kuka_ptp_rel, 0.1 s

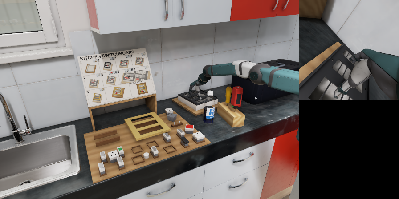R joints 88 82 25 37 -3, 94 -800 69, -3 2 -100, 7 -100 -2, 96, tips 15 -12 123, 21 104 125, 4 107 126. Torso joints 698. Base. Camera 871 258 652, -34 -84 -42, -92 40 -6

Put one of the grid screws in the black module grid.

PTP_REL {A1 0.00, A2 -0.66, A3 0.21, A4 0.45, A5 0.00}
